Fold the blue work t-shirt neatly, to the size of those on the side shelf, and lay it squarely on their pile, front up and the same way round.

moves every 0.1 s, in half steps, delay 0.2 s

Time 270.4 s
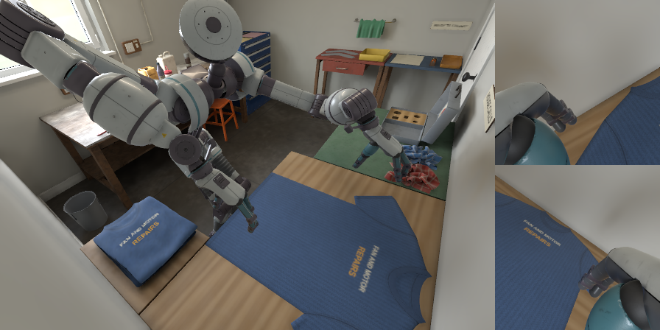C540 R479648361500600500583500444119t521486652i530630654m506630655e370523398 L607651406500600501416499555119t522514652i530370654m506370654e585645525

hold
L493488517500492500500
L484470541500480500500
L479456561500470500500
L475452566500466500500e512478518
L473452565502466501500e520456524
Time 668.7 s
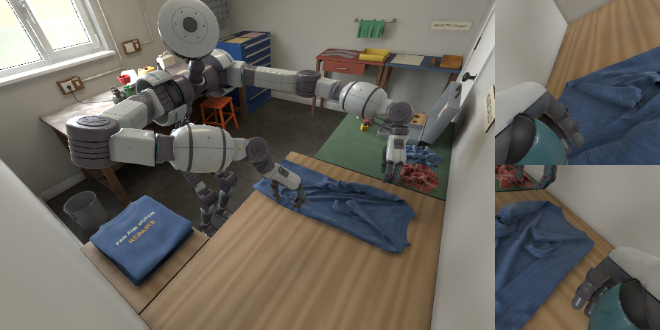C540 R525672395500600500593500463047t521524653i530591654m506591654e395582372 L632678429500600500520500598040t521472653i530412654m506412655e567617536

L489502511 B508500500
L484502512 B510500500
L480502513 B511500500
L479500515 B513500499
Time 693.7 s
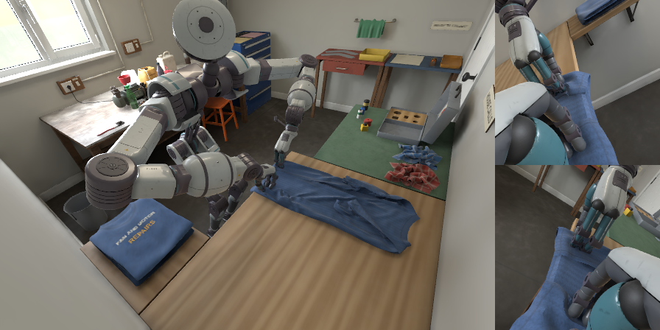C540 R506700440502600502569497572015t521543651i530577654m506577654e404603356 L531699484499600496544503590023t521463653i529420655m506420654e579621614

Lt503505501
hold
Lt503506501
hold
Rt500496502
R498498499m500501500 L498502501t503506501i499499500m500499500
R498488499t500495502i500502501m500502500 L498492501
R500474500t500494501i500503501m500504500 L498478501t503507501i500498500m500497500
R502458501t500495500i500504500m500505500 L500462500t501505501m500498500
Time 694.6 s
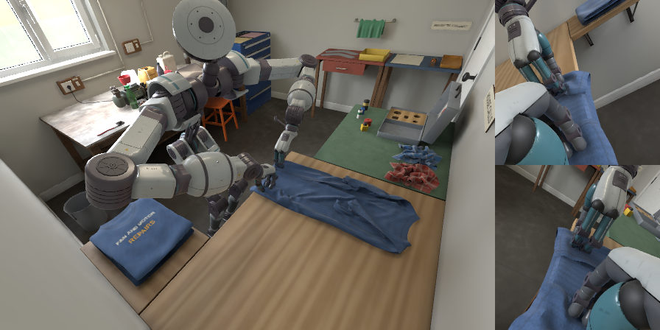C540 R506699440502600502569497572018t521540653i530578654m506577655e404602356 L530699484499600497544503590026t523466653i530420655m506419654e579621614

R507448496t500498500i500501500m500502500 L508450500502502501500t498500500i500498500m500498500
R518444486t500497500i500503500m500503500e498470501 L519444497t497497499e503466503
R534444476t500498500i500502500m500501500 L536444491502504501500t497497499i500498500m500499500e504466499
R546450469499498502500t500497500i500503500m500502500 L551450487502504499500i500499500
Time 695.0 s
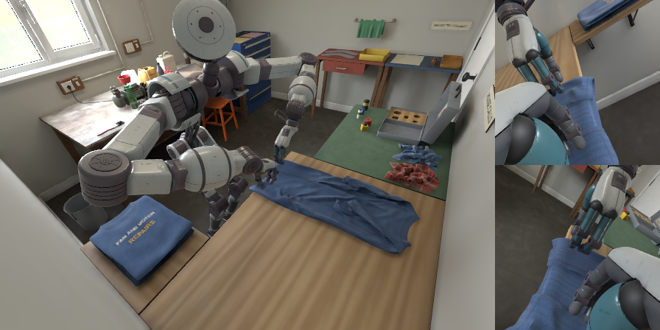C540 R507690439502600502569497572027t521535653i530581655m506582655e402600356 L531691484499600497545503589033t523471654i530417655m506417654e578618615

R556458464497498503500 L564458485502504499500t499500500i500498500m500499500
R566464458t500498500i500502500m500502500 L574466481502506499500t500501500i500499500m500499500
R573470454498500501500t500498500m500502500 L583474480502506499500i500498500m500498500
R578476453i500502500m500502500e553486503 L587480479502506499500i500499500
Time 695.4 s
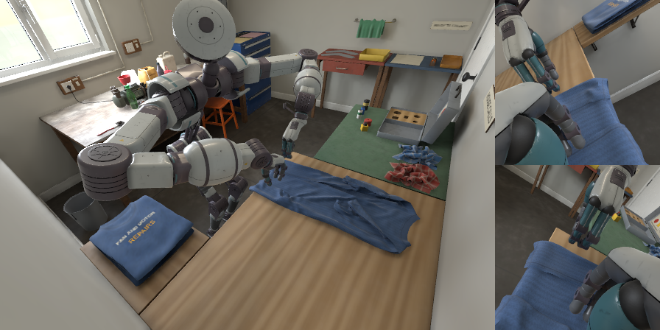C540 R517680432501600501568498573032t521532653i530584655m506584655e405594356 L542680482499600498548502588032t521468653i530416655m506416654e579613615

R581480454498498501500m500502500e562486503 L589482477502506499500t500502500i500499500
R582482459e563492505 L591486478502506499500
R579488462498500501500t500499500e560498507 L591492478502504499500i500499500m500499500
R579486464e560496507 L588492475501504498500
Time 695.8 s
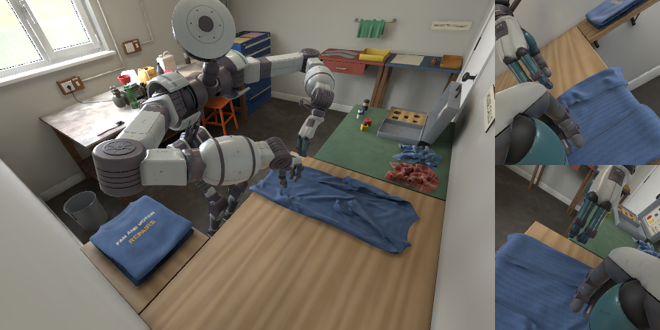C540 R532675423500600500567500574036t521530653i530586655m506586655e416592357 L560676477500600500552500585035t521470653i530414655m506414654e581611611

R578488468i500501500e560502509 L584494476e514496465
R577492472e559506510 L581496477501502498500e514496465
R575494476t501499500m500501500e561506513 L579496477501502498500t500501500e514498465
R577496478e562508517 L575502477e515502463
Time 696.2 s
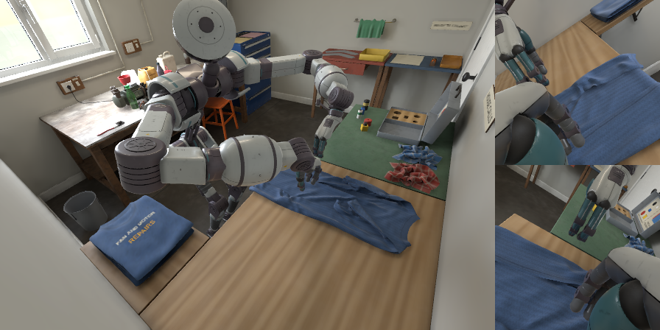C540 R549672415499600500568501574037t521530653i530587655m506587655e428592358 L578674472500600500554500584037t521471653i530413655m506413654e584611604

R576496480e562506517 L575500476501502498500i500499500m500499500
R576498482e561512519 L574502475e513506460
R575498484t500499500e561510521 L574502475t500501500e513510460
R573508485e561514521 L568512480500502500500
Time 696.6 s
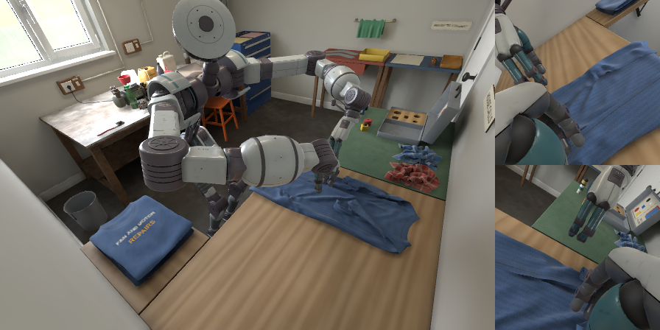C540 R564671410499600500568501574038t522529653i530587655m506588655e441594361 L594673467500600500556500583038t521471653i530413655m506413654e587610596

R575492486e556508522 L569498478
R559502490501500498500e552512521 L555506482
R546504492i500501500m500501500 L544506485i500499500m500499500
R535496493 L533498486
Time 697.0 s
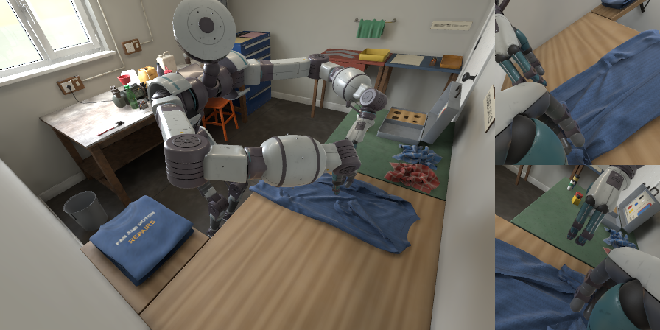C540 R579671407499600500568500574039t521528653i530587655m506588655e454596365 L607675462499600500557500582039t521472653i530412655m506412655e589613588

R519504497 L519504493
R511502499
hold
hold
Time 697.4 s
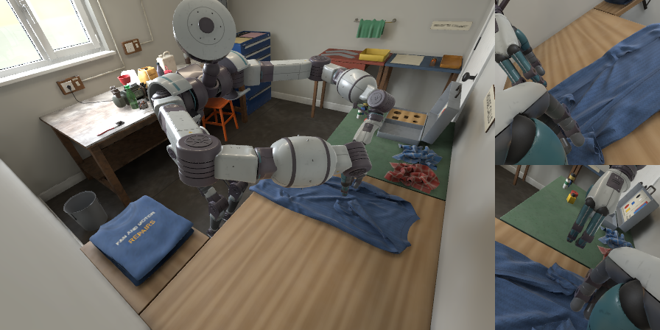C540 R586671406500600501567500574040t521528653i530588655m506588655e461598368 L613675460500600500557500582040t521472653i530412655m506411655e590614582

hold
R500500494500504500500 L499504496498502501500
R502498486500510500500 L498510491497502503500
R504498478500514500500 L496516486495502505500
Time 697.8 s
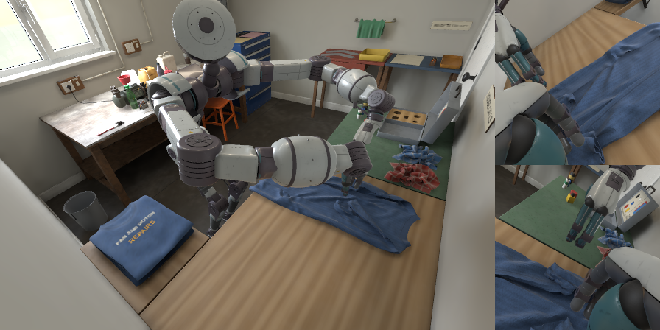C540 R586671406500600500568500574040t521528653i530588655m506589655e461598368 L613675460500600500557500582040t521472653i530412655m506411655e590614582

R506496473500518500500 L493518481490500506500t500501500
R506496464500522500500e487480496 L490524476487502509500
R508496458500526500500 L489528474485502510500
R510496457500528500500 L489534474485502510500
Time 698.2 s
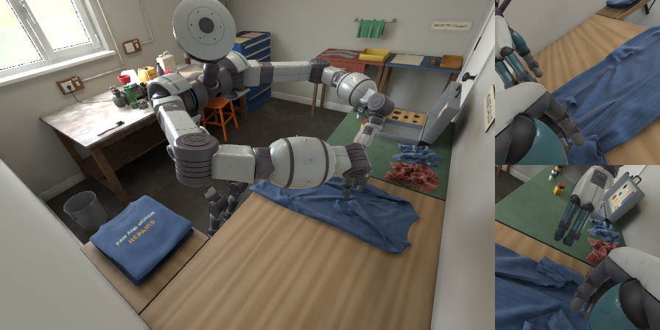C540 R587671401500600500576500566040t521528653i530588655m506589655e460597368 L612678456496600495557506582040t521472653i530412655m506411655e590617581

R508500457500530500500 L489538478485502510500
R510496457498530499500 L493534479485502510500
R509496459498528499500 L494536484487502509500
R509498461500528500500e496474501 L495540488490502506500e498526491
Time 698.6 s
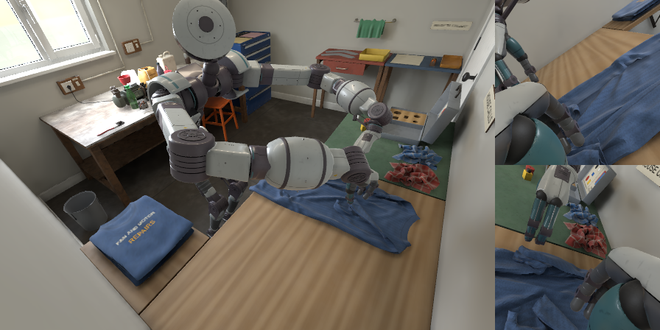C540 R588670392500600501587500549040t521528653i530588655m506589655e457593367 L610685451488598484558519579041t521473653i530412655m506411655e589624579

R509498461500530500500 L498542493
R508502463498530499500 L499536496498500501500
R510500463499528498500 L499530498
R510504465498528499500 L499526502
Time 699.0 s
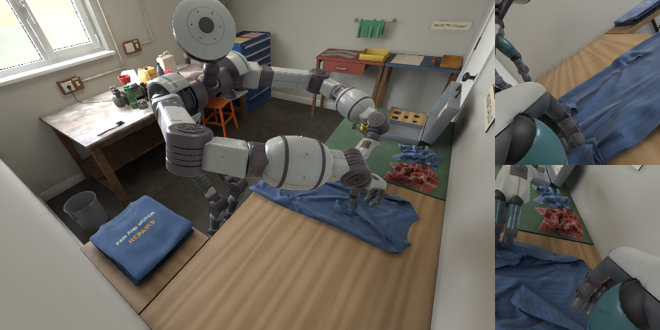C540 R590670384499600501596500529040t521528653i530588655m506589655e457589367 L609693448484597479558526577041t521473653i530412655m506411655e589630577

R511504468500528500500e511468511 L501518502t500498500i500502500m500502500
R512504472500528500500e511466513 L503510503t501497500m500501500
R512506472498528499500e515474513 L503508505498500501500t501492499i500505499m500502499
R512510472498530499500e514484510 L502508507t501488498i500508498m500504499
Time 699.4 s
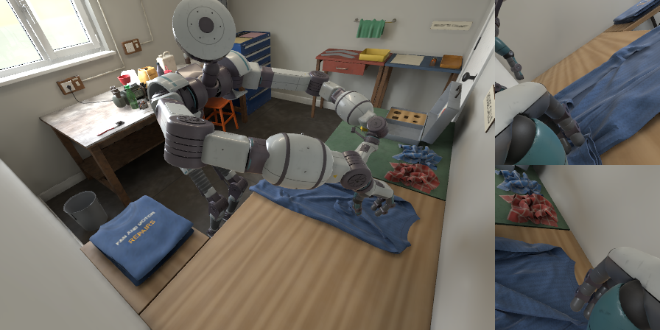C540 R592670376500600501600500509040t521528653i530588655m506589655e457584368 L609697448484596479558527577039t521472653i530412655m506412655e588633577

R514508471498530499500e509494507 L503508505t501487497i500509498m500505499
R513512475500528500500e511504505 L503504505t501491498m500505499
R513512477500528500500e510512503 L505502505t500494499i500505500m500504500
R515510477498530499500e517506507 L505500505m500503500
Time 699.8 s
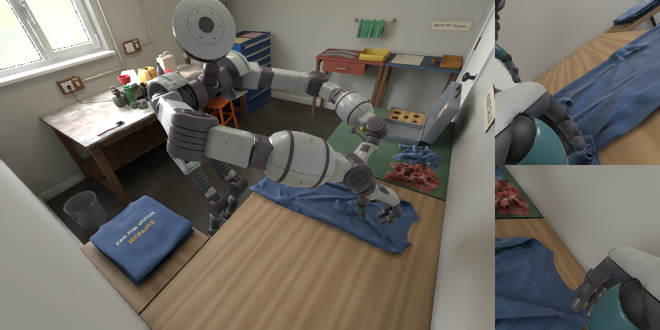C540 R595672371500600500599500488040t521528653i530588655m506589655e460580370 L609698450483596478558528577020t522459651i530421653m506417653e588634577

R514510479498530499500e514502508 L505502505t500496500i500504500m500503500
R514514481498528499500e524502511 L503504505502500499500t500496499i500504499m500504499
R512518480498528501500 Lt500496499i500504499m500504499
R516512480498528499500e524508511 L504500501t500496499i500504499m500504499
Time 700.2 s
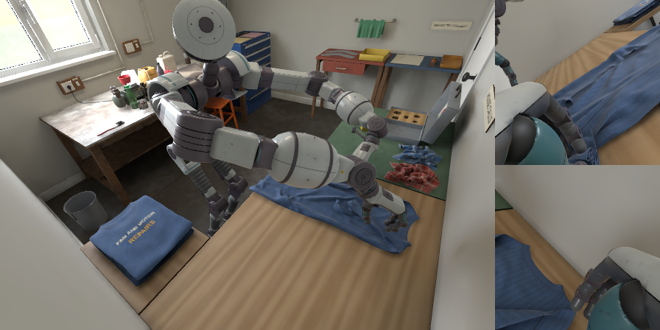C540 R597674366500600501595500468040t521528653i530588655m506589655e463582371 L610699451483596478558528577011t523454650i530425653m506420653e588634578

R514516481500528500500e521524506 L501506502502500499500m500503500
R513514485500526500500e517524505 Li500503500
R510512486498522499500e518508509 Lt500497500m500503500
R509510490498516499500 Li500503500
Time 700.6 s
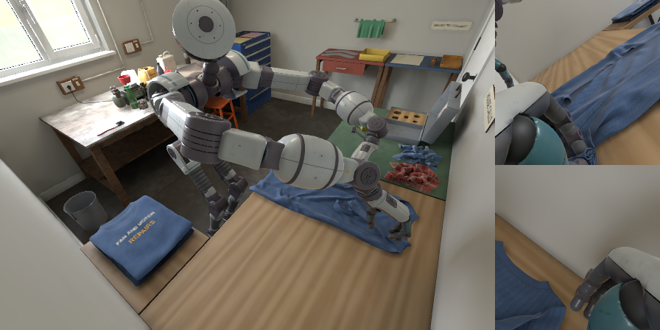C540 R600677362500600501586500449040t521528653i530588655m506589655e467584373 L610699451484597479558526577005t522451650i530428653m506423653e588633578

R506504493498510499500 Lt500496500i500504499m500503500
Lt500495499i500505499m500504500
R501502498500502500500 Lm500504499
Lt500494498i499506498m500505499
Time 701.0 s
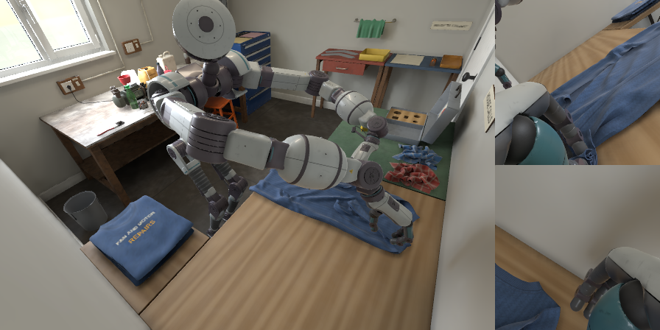C540 R601679360500600500580500440040t521528653i530588655m506589655e470586375 L610699451485597479558526577004t522451651i530429653m506425654e588633578

R502500501
hold
hold
hold
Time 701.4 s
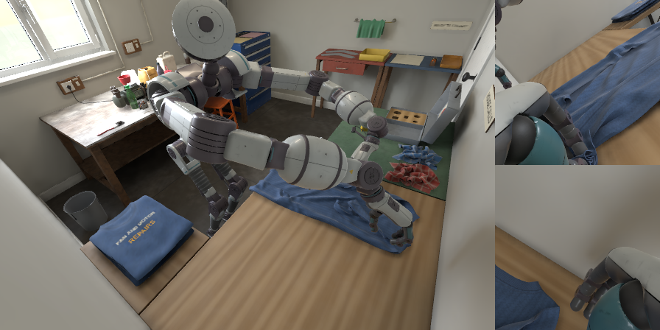C540 R601679360500600500580500440040t521528653i530588655m506589655e470586375 L610699451485597479558526577002t522450651i529429653m506427654e588633578

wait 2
L501500502502498499500
L501498504507498496500
L501494504510500493500
L499488502515500490500
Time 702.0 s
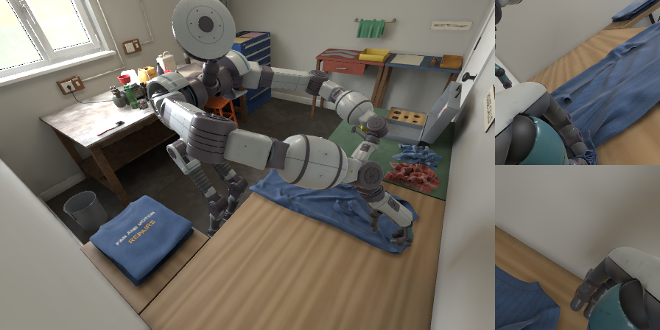C540 R602679360500600500580500440040t521528653i530588655m506589655e471586375 L611698451485597480558525578001t522450651i529429653m506428654e588633578

L499482498518500486500
L496478493521500485500i500506498
L490472483520496487500
L489470472516490488500e511456474
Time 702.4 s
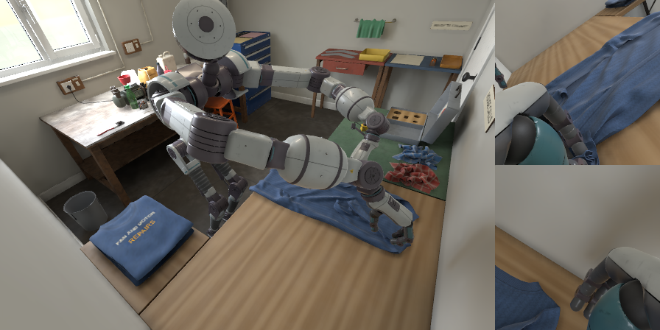C540 R602679360500600500580500440040t521528653i530588655m506589655e471586375 L611696452493599491559511580001t522450651i529430653m506429653e589627577

L483466458510484493500t501493498e510460474
L481466449505478497500e507470475
R502498501 L480468438500474500500m500502499e505476474
L481478436498474501500
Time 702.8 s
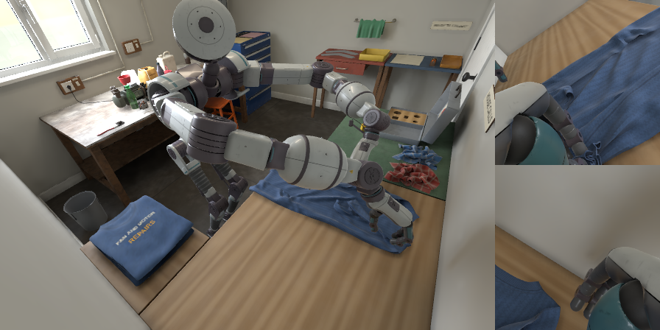C540 R602679360500600500580500440040t521528653i530588655m506589655e471586375 L608690446501600501552499585000t522450651i529430653m506429653e591619572

L482486437498474501500
R500500500 L487496442498474499500
L489504449498478499500
L492506460498482499500
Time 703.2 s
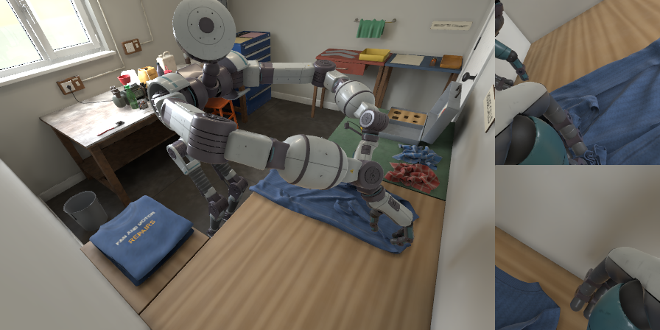C540 R602679360500600500580500440040t521528653i530588655m506589655e471586375 L604686433500600501535499594000t522450651i529430653m506430653e592615565

L495508472498486499500e501490482
L497506481498490499500
L499504489
L499500496
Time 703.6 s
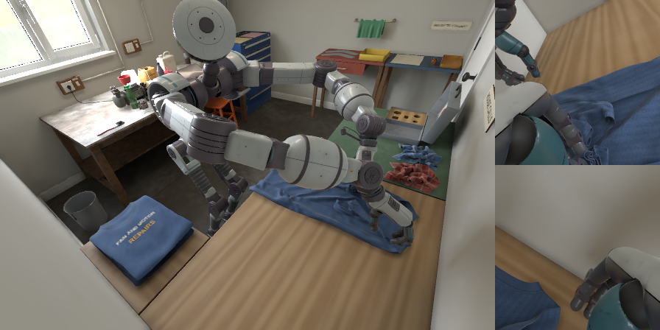C540 R602679360500600500580500440040t521528653i530588655m506589655e471586375 L603687425500600500523500597000t521450651i529430653m506430653e592614560

hold
hold
R499500498 L499502496500498500500
R495500495500498500500 L499502489500496500500
R493500490 L497502481501492498500
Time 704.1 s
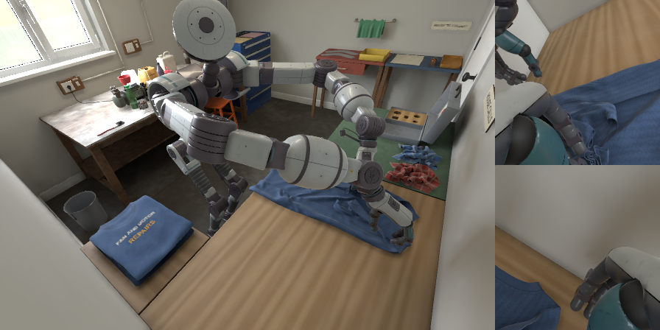C540 R602679360500600500580500440040t521528653i530588655m506589655e471586375 L603687424500600500522500598000t521450651i529430653m506430653e592613559

R492500485500498500500 L496502476501490498500
R490500483500496500500 L494504469500488500500
R489500480 L497506466500486500500
R488500478500496500500e490500493 L494506461500486500500
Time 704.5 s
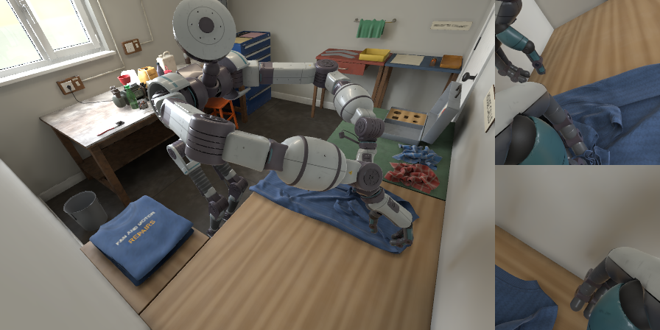C540 R601679358500600500581500441040t521528653i530588655m506589655e469587374 L602687421500600500517500598000t521450651i529430653m506430653e592613556

R488500478500496500500e486500492 L494506461500486500500
R487500480500496500500e486502492 L494508461498486499500
R487502480500496500500e488502492 L494510461498488499500
R487500480500496500500 L494508461501488498500
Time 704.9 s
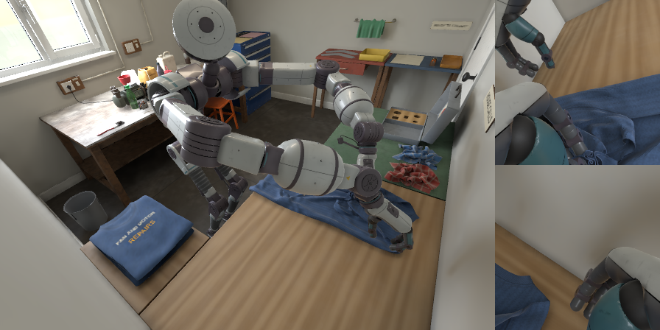C540 R598679354500600500583500444040t521528653i530588655m506589655e466587372 L601688413500600500507500600000t521450651i529430653m506430653e591612549

R489498480500496500500 L492508460501490498500
R488500482 L493508467500492500500
R492500483500498500500 L495506472498492499500e497494474
R493500488500498500500 L498504479
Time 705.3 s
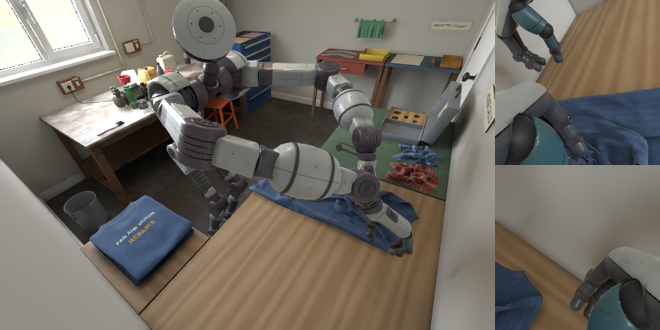C540 R595679350500600500584500446040t521528653i530588655m506589655e463587371 L600690405500600501499499600000t521450651i529430653m506430653e590611541

R496500493500498500500 L496502484500496500500
L500502494500498500500
hold
hold
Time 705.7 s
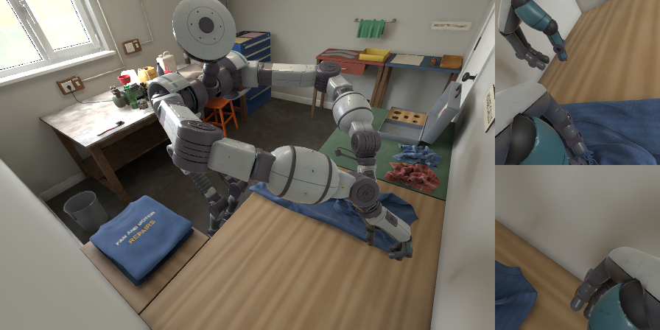C540 R594679347500600500585500447040t521528653i530588655m506589655e462588370 L599691400500600500495500600000t521450651i529430653m506430653e590611537

hold
L497502497
L496504493
L493506488
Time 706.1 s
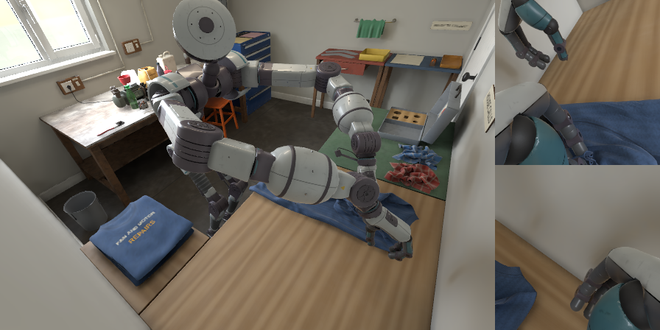C540 R594679347500600500585500447040t521528653i530588655m506589655e462588370 L599691400500600500494500600000t521450651i529430653m506430653e590611537

L494508484
L491512481i500506498
L491514481
L491514481
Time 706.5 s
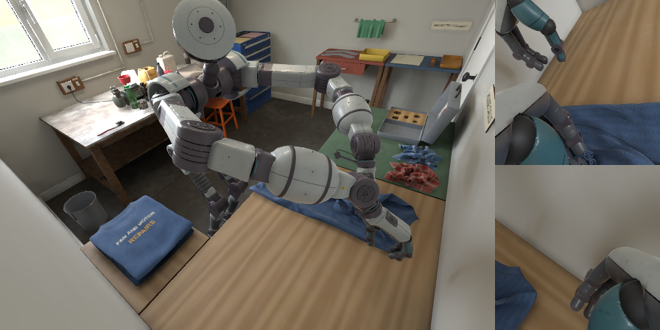C540 R594679347500600500585500447040t521528653i530588655m506589655e462588370 L598693398500600500494500600000t521450651i529430653m506430653e589612534

L494514484
L495512488
L498508493m500501500
L497504495t501498499i500503499m500498500
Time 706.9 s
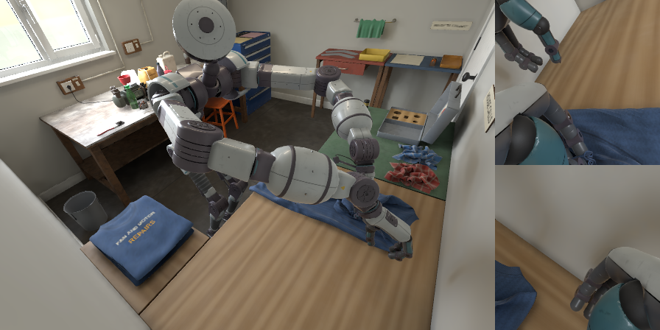C540 R594679347500600500585500447040t521528653i530588655m506589655e462588370 L596695394500600500495500600000t521450651i530430653m506430653e588614530

L499504496t501504501i500499500m500496501
L500500494t500512502i500492501m500492502
L500496492t500509502i500494501m500496501
L501490490t500511502i500493501m500495501
